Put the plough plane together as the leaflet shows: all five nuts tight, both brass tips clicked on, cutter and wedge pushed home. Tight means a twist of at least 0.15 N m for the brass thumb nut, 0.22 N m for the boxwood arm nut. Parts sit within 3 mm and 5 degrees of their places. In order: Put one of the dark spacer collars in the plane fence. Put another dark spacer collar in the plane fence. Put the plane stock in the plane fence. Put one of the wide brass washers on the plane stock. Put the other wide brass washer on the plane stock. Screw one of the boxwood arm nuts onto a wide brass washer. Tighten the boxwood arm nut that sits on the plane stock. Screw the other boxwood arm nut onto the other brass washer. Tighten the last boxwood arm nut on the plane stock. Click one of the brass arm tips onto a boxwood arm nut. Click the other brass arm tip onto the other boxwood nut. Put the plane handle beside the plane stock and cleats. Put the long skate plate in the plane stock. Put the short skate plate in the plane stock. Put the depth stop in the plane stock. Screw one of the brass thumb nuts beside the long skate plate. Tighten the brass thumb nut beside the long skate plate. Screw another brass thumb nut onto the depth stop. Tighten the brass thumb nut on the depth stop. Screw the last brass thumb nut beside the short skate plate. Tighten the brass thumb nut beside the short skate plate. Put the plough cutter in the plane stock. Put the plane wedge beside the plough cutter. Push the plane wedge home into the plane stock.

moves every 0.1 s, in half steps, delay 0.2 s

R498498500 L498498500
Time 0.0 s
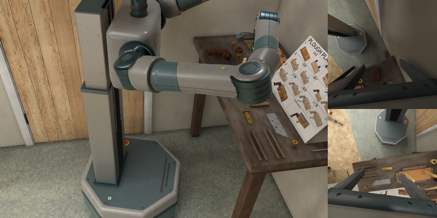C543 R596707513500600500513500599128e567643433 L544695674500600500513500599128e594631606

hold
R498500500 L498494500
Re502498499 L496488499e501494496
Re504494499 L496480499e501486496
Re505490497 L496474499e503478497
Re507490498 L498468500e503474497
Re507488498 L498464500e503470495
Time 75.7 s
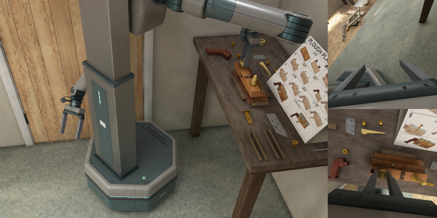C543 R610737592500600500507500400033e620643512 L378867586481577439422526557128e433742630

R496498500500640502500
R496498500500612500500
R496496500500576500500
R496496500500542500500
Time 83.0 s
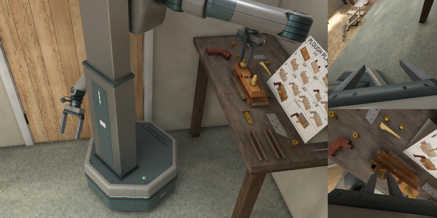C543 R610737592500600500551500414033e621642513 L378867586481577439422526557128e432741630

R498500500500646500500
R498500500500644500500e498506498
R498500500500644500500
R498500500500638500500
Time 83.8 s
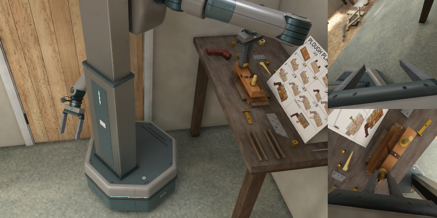C543 R610737592500600500416500446033e620645512 L378867586481577439422526557128e432741630

hold
hold
R498498500500500500510
hold
hold
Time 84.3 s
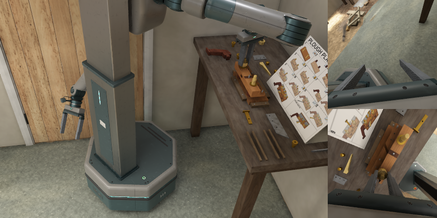C543 R610737592500600500413500451033e620645512 L378867586481577439422526557128e432741630

R496498500
R496498500500474498500
R496498500500430498500e502494502
R496498500500390500500
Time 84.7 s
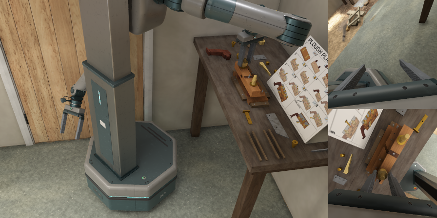C543 R610737592499600500413500451043e620645512 L378867586481577439422526557128e432741630

R498498500500366500500
R498496502500358500500e504486504
R498498500500356500500
R498498500500356500500
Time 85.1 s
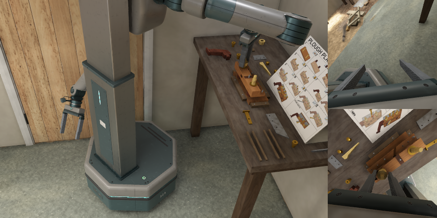C543 R610737592500600500448500415043e620644512 L378867586481577439422526557128e432741630

R498498500500356500500
R498498500500354500500e502494500
R498496500500354500500
R496498500500354500500
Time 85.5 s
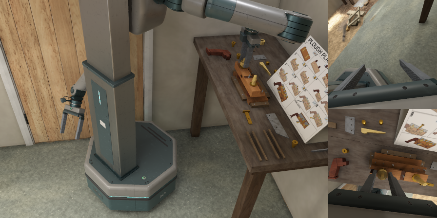C543 R610737592500600500528500404043e621643513 L378867586481577439422526557128e432741630

R496498500500356500500e502492500
R496498500500356500500
R498496500502356500500e502484504
R498498500500354500500
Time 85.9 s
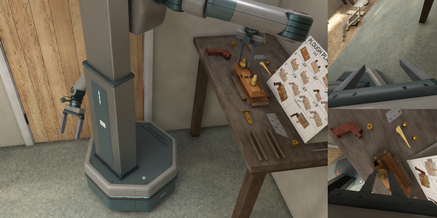C543 R610737592500600499590500457043e621642513 L378867586481577439422526557128e432741630

R498498500500354500500
R498498500500354500500
R498498500500356500500
R498498500500356500500e502490502
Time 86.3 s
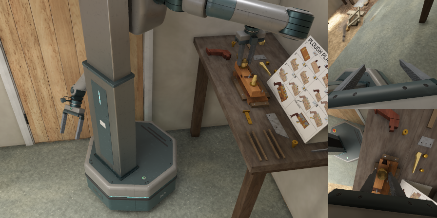C543 R610737592500600500592500538043e621640514 L378867586481577439422526557128e432742630

R498498500500356500500
R498496500500356500500
R498498500500356500500e502490504
R498498500500354500500
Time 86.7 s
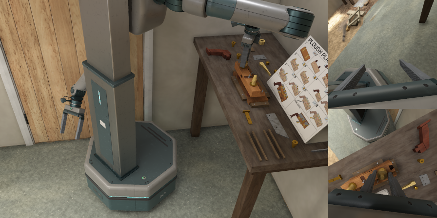C543 R610737592500600500534500594043e621639514 L378867586481577439422526557128e432741630

R496498500500354500500
R496498500500354500500e502490504
R496498500500356500500
R498498500500376500500
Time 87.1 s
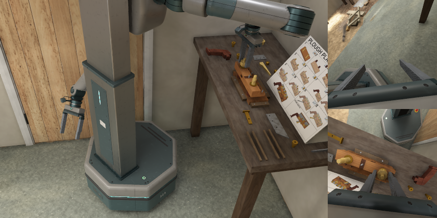C543 R610737592500600500453500588043e622638515 L378867586481577439422526557128e432742630

R498498500500414498500
R498496500500454498500
R498496500500480500500
hold
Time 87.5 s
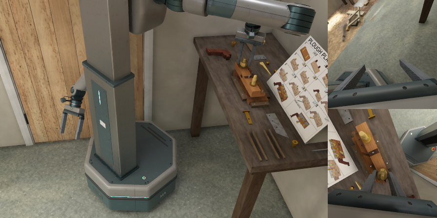C543 R610737592500600500406500535043e622637515 L378867586481577439422525557128e432741630

R498498500
hold
hold
R496498500500500498460
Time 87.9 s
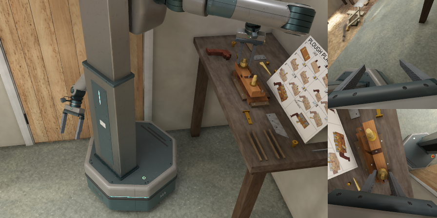C543 R610737592500600500403500526043e622637515 L378867586481577439422526557128e432741630

R496498500500500498460
R498498500500500500467
R498498500
R498498500500526500500
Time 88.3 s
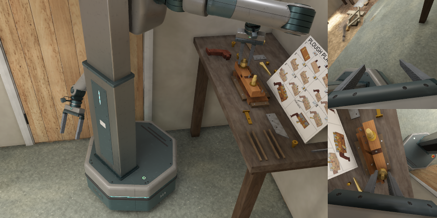C543 R610737592500600500403500526033e622637515 L378867586481577439422526557128e432741630

R498498500500570498500e500502500
R498498500500610500500
R498498500500634500500
R496498500500642500500e500504500
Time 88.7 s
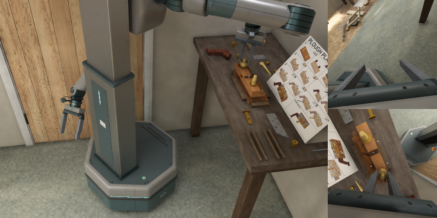C543 R610737592500600500412500547033e622637515 L378867586481577439422526557128e432741630

R496498500500644500500
R496498500500644500500
R496498500500644500500
R496498500500646500500e498510498
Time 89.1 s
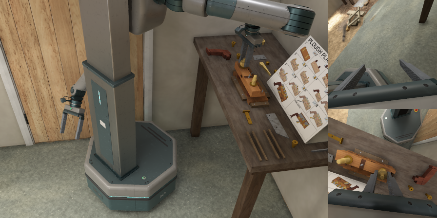C543 R610737592500600500473500596033e622638515 L378867586481577439422526557128e432741630

R496498500500646500500
R496498500500646500500
R496498500500644500500e500504500
R496498500500644500500
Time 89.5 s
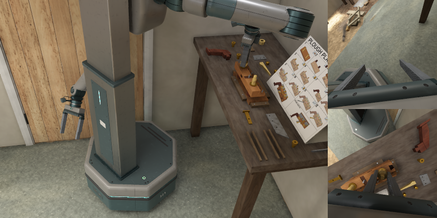C543 R610737592500600500553500585033e621640514 L378867586481577439422526557128e432741630

R496498500500646500500
R498498500500646500500
R498498500500646500500e498508496
R498498500500646500500
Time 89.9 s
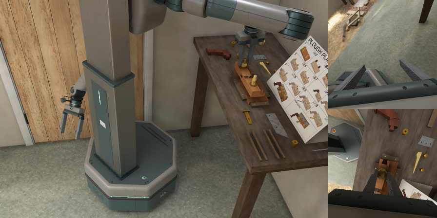C543 R610738592500600500598500517033e621641514 L378867586481577439422526557128e432741630

R498498500500646500500
R498498500500644500500e500502498
R498498500500644500500
R498498500500644500500
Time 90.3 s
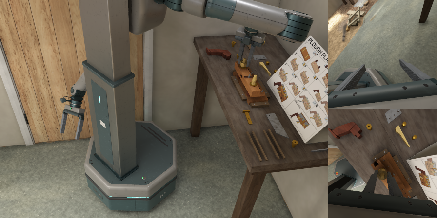C543 R610738592500600500579500438033e621642513 L378867586481577439422526557128e431741630

R498498500500646500500
R498498500500646500500
R498498500500646500500e498506498
R498498500500646500500
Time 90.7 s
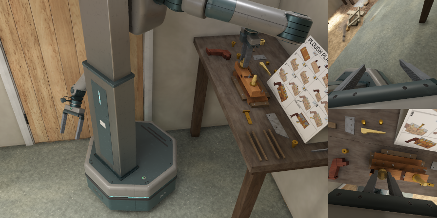C543 R610738592500600500507500400033e621643513 L378867586481577439422526557128e433742630

R498498500500644500500
R496498500500620500500
R496498500500576500500
hold
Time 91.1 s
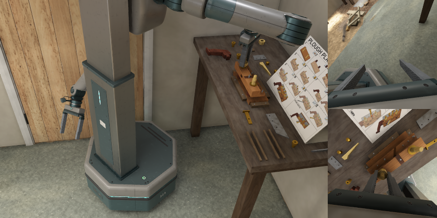C543 R610738592500600500431500427033e620645512 L378867586481577439422525557128e432741630

hold
hold
hold
R496498500500500500510
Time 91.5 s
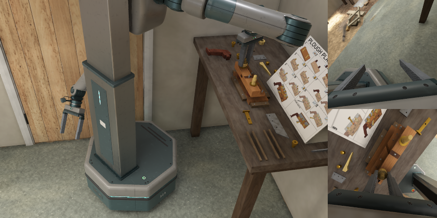C543 R610738592500600500416500445033e620646512 L378867586481577439422526557128e432741630

hold
hold
R498498500
R498498500500492500500e502492500
R498498500500454500500e502492502
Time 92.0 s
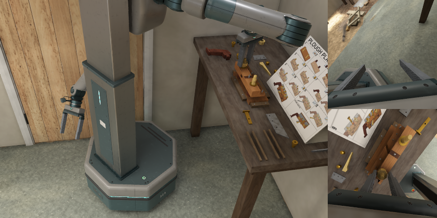C543 R610738592500600500416500445043e620646512 L378867586481577439422526557128e432741630

R498496500500410500500
R498496500500376500500
R498498500502360500500e502488504
R498498500502356500500
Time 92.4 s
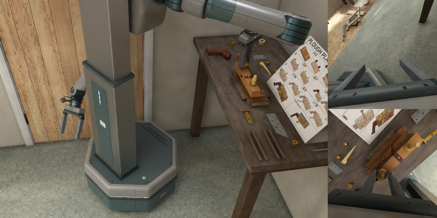C543 R610738592499600500437500423043e620645512 L378867586481577439422526557128e432741630

R498498500502356500500
R498498500500356498500
R498498500500356498500
R498498500500354500500e502494502
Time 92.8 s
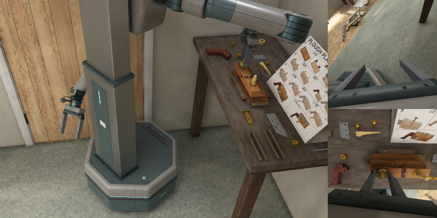C543 R610738592499600500514500401043e621643513 L378867586481577439422526557128e432742630

R498498498500354500500
R498498500500354500500e502490502
R496498500500356500500
R496496500500356500500e504486506
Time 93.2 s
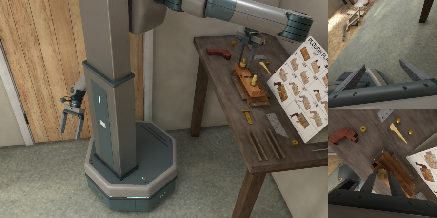C543 R610738592500600500583500444043e621643513 L378867586481577439422525557128e432741630

R498498500500356500500
R498496500500354500500
R498498500500354500500
R496498498500354500500e502488504
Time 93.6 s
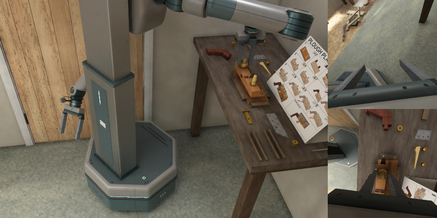C543 R610738592500600500597500524043e621641514 L378867586481577439422526557128e432742630

R498498500500356500500
R498496500500356500500
R498498500500356500500
R498498500500354500500e502490506
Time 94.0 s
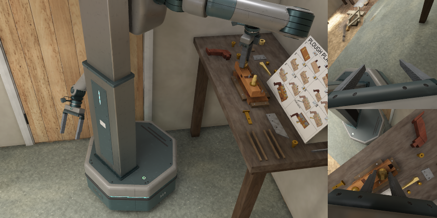C543 R610738592500600500547500588043e622639514 L378867586481577439422526557128e433742630

R498498500500354500500
R498498500500356500500
R496498500500356500500
R498498500500356500500e502490504
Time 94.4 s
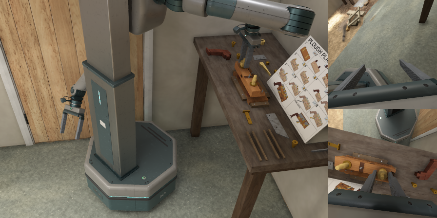C543 R610738592500600500466500594043e622638515 L378867586481577439422525557128e432741630

R498496500500362500500
R498498500500394500500
R496498500500434498500
R496498500500468498500
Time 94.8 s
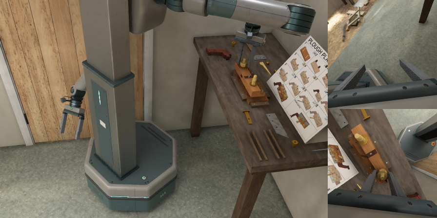C543 R610738592500600500409500540043e622637515 L378867586481577439422525557128e432741630

hold
hold
hold
R498498500500500500460
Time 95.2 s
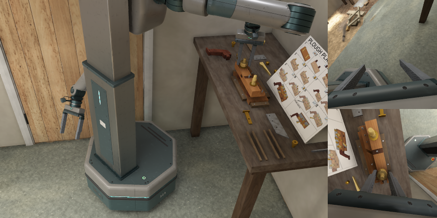C543 R610738592500600500402500521043e622636516 L378867586481577439422526557128e432741630

R498498500500500500460
R498498500500500500460
hold
R498498500500508500500
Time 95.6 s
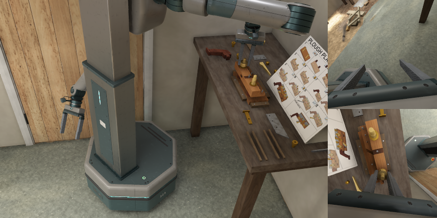C543 R610738592500600500402500520033e622636516 L378867586481577439422526557128e432741630

R498498500500546500500
R498498500500592500500e500502498
R498498500500626500500
R498498500500640500500
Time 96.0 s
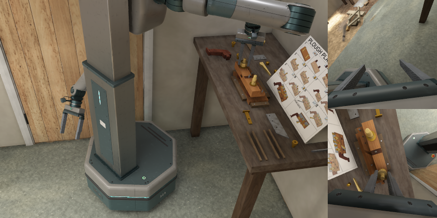C543 R610738592500600500406500533033e622637515 L378867586481577439422526557128e432741630

R498498500500642500500
R498498500500644498500e500506498
R498498500500644500500
R498498500500646500500
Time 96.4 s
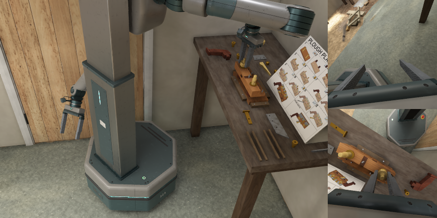C543 R610738592500600500457500590033e622638515 L378867586481577439422526557128e432741630

R498498500500646500500
R498498500500646500500e498508500
R498498498500646500500
R498498498498644500500
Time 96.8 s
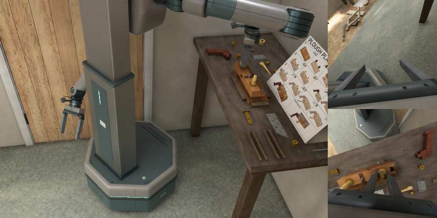C543 R610738592500600500539500592033e621640514 L378867586481577439422526557128e432742630

R498498498498644500500e500506498
R496498498500646500500
R496498498500646500500
R496498498500646500500e498508498
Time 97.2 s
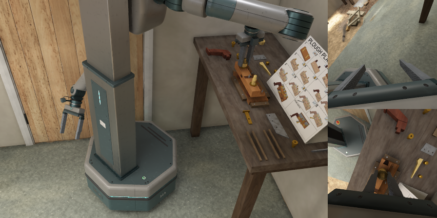C543 R610738592500600500594500534033e621641514 L378867586481577439422525557128e432741630

R496498498500644500500
R496498500500644502500
R496498500500646502500e498506498
R496498500500646500500
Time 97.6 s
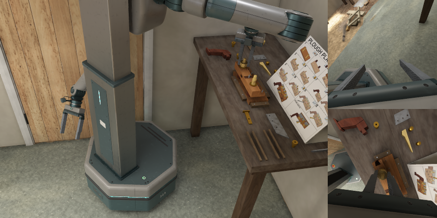C543 R610738592500600500588500452033e621642513 L378867586481577439422526557128e432741630

R496498500500646500500
R496498500500644500500e500502496
R496498500500644500500
R496498500500646500500
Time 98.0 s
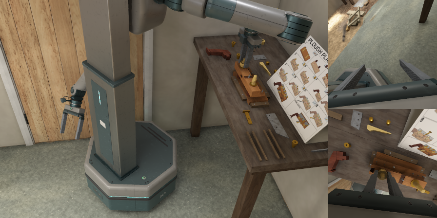C543 R610738592500600500523500403033e621644513 L378867586481577439422526557128e431741630

R498498500500646500500
R498498500500638500500
R498498500500598500500e498504494
R498498500500554500500 Le500500500
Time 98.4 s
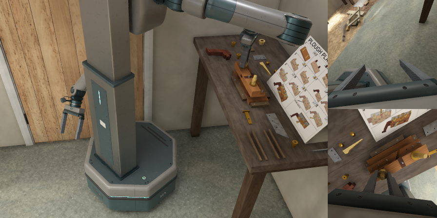C543 R610739592500600500443500417033e620645512 L378867586481577439422526557128e432741630

hold
hold
hold
hold
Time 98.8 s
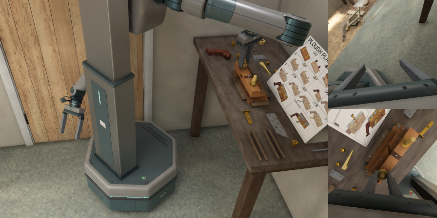C543 R610739592500600500420500440033e620646512 L378867586481577439422526557128e432741630

R498498500500500500510
hold
hold
R496496500
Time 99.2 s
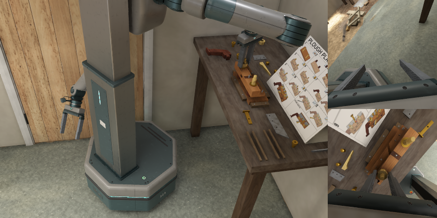C543 R610739592500600500420500441043e620646512 L378867586481577439422526557128e432741630

R496496500500474500500
R496496500502430500500e500492502
R498498500502390500500
R498498500500368500500
R498498500500358500500e504488506
